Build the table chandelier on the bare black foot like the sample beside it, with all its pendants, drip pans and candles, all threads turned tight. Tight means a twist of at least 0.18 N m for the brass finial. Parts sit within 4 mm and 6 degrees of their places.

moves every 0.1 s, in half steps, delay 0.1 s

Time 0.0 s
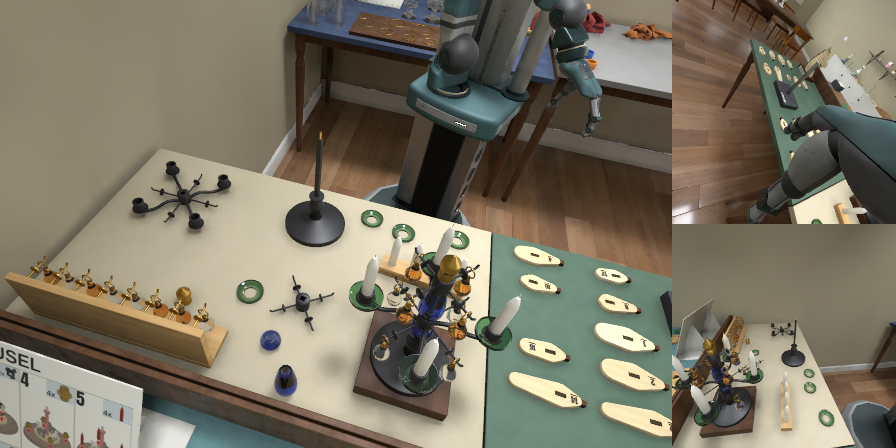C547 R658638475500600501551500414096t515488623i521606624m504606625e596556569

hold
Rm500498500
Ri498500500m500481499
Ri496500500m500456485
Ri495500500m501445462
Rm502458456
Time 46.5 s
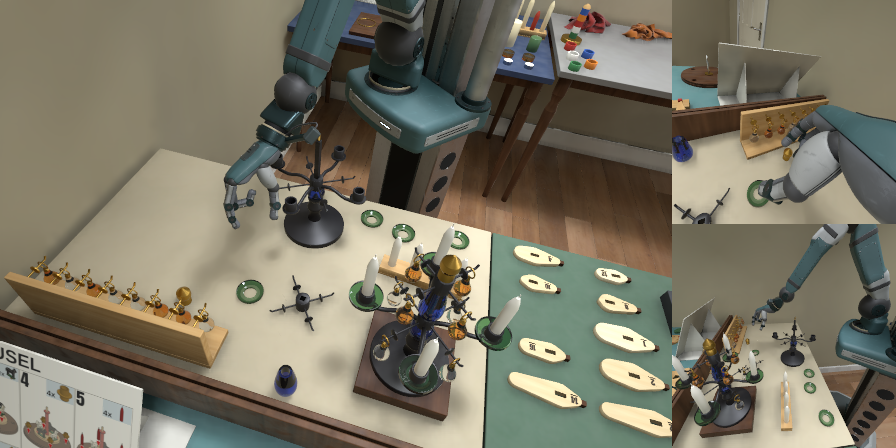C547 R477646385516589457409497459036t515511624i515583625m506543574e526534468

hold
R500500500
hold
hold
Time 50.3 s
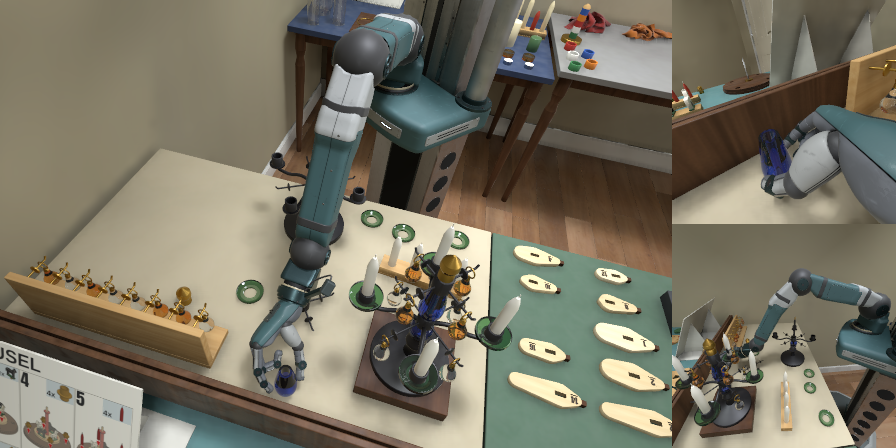C547 R494691327531565430409500459024t515519625i515573625m506543574e521586424

Rt500499500i500496500
Ri500496500
Rt500503500i500498500
Rt501510499i501494499m500500498
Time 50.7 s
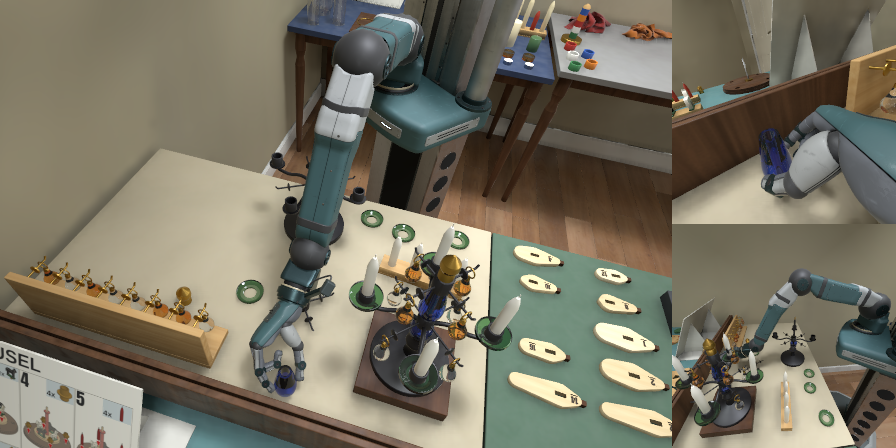C547 R494691327531565430409500459023t515519625i515571625m506543574e521586424

Rt500509499m500500497
Rt500509499i500493499m500500497
Ri500492499m500500497
Rm500500497
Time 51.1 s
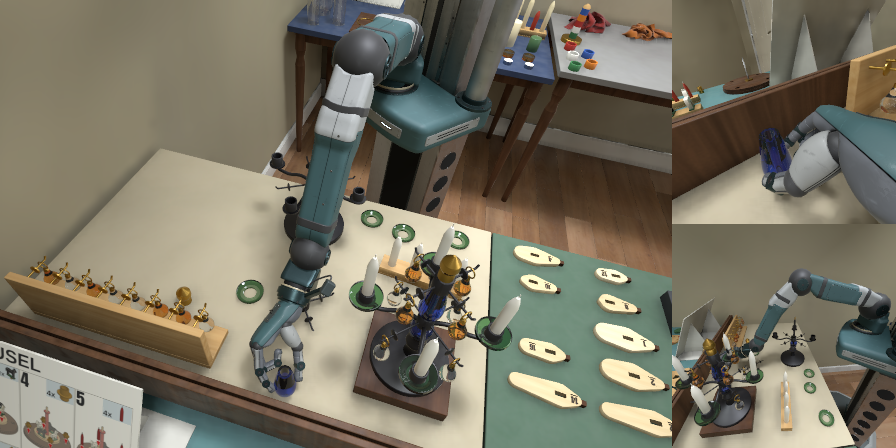C547 R494691327531565430409500459021t515521625i515571625m506543571e521586424

Rt500509498i501491498m500500497
Rm500500497
Rm500500497
R499496502t500510498m500500497
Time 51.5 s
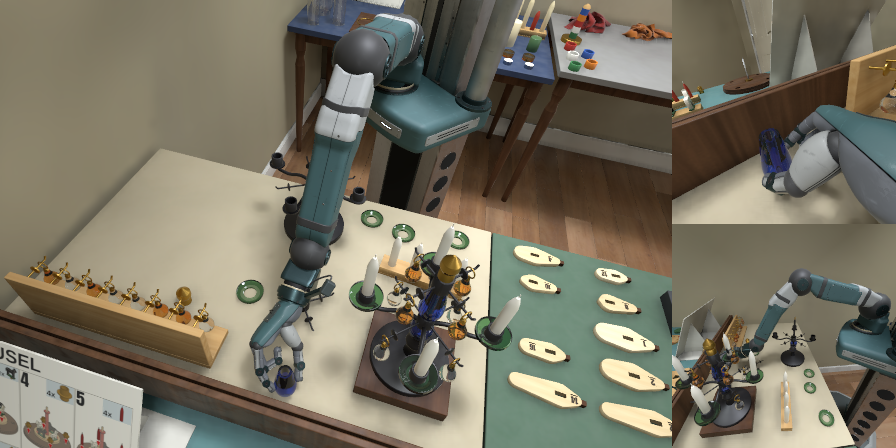C547 R494691327531565430409500459021t515521625i515570625m506543567e521586424

R497476505i501491498m500500497
R491452511500502500500t501511498m500501498
R480438527500504500500t502512498i502490498m500501498
R469434547500508500500t502513497i502489497
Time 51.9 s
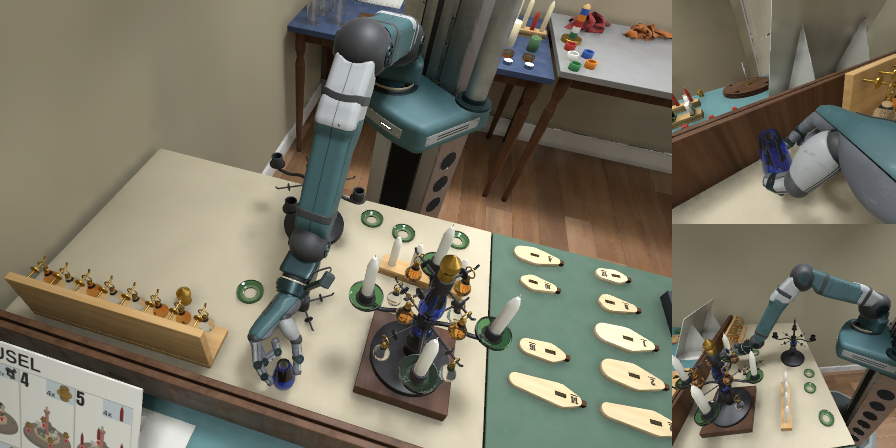C547 R491681331530565430408500461021t515521624i516570625m506544563e520579427

R462432559500510500500t502514497i502487497m500501499
R458428566500510500500t502516496i502485496
R455428566500512500500
R454428568500512500500
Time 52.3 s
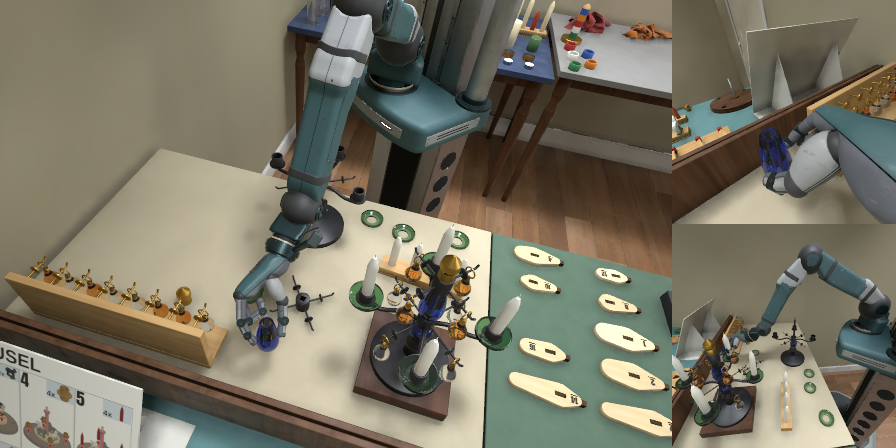C547 R483668343525564428405500468020t515522624i516570625m506545563e518563437

R455428566500512500500
R454428568500512500500
R454428568500512500500
R455430566500512500500
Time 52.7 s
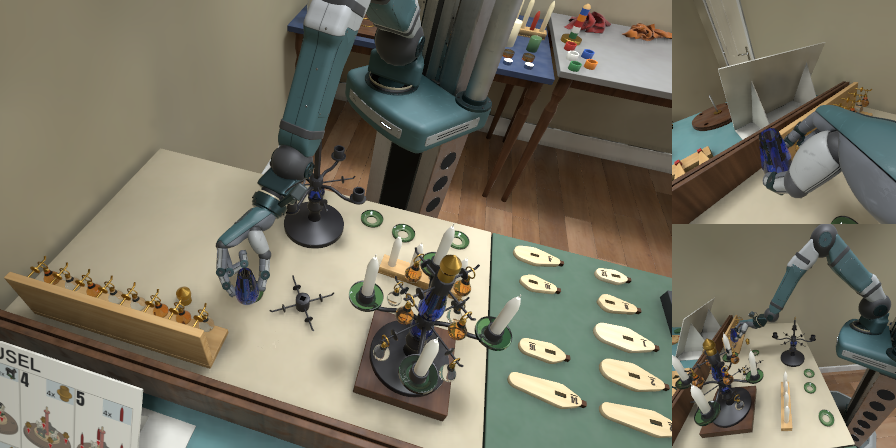C547 R474653357518564426403500476020t515522624i516570625m506545563e518550449

R459436559500512500500
R466446547500510500500
R480468527
hold
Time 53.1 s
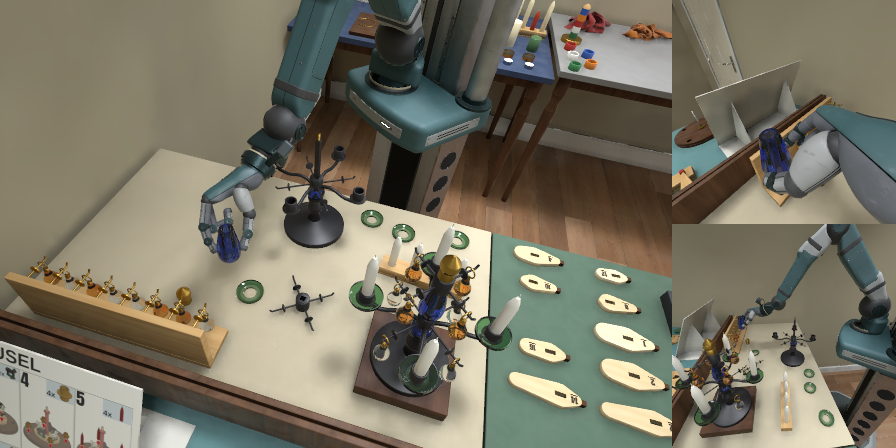C547 R467643367513564424401500483020t515522624i516570625m506545563e520542458

R497500501
hold
R499498502500500500500 B499500500
B493500504
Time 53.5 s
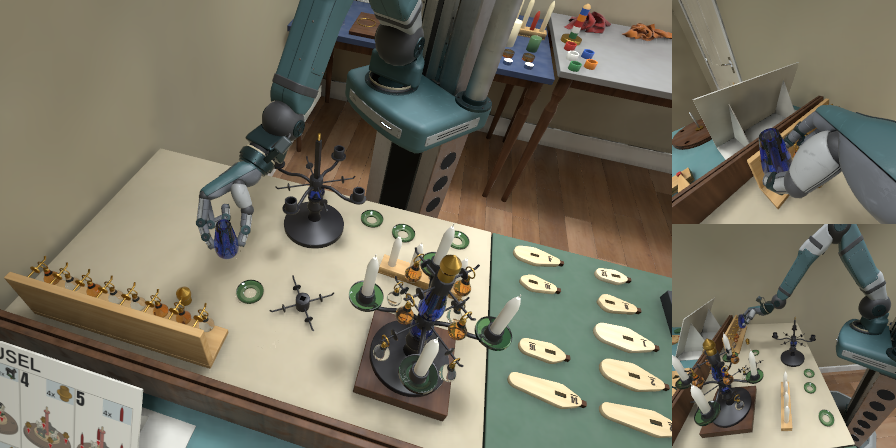C547 R467643367513564425401500483020t515522624i516570625m506545563e520542459

B481500510
B467500513
B454500513
B445500517
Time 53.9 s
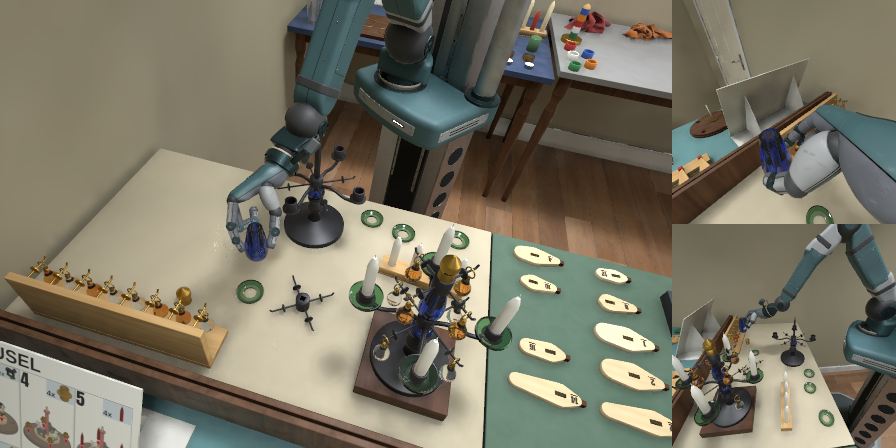C547 R486643369518565426403500477020t515522624i516570625m506545563e533542463

Rt503516497i501485496 B439500522
R503500499 B437500525
B438500527
B442501526
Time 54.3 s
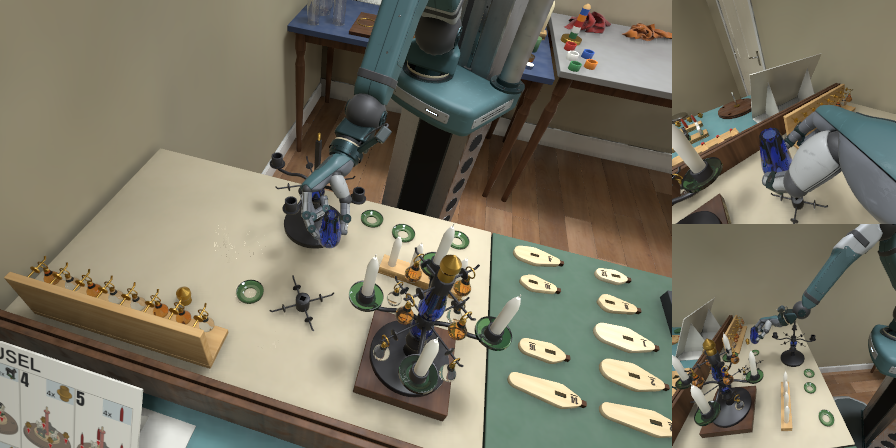C547 R519643379524564427405500469020t516522624i515570625m506545563e557542477

B450501523
B461501519
R498500499 B473502514
B487502507
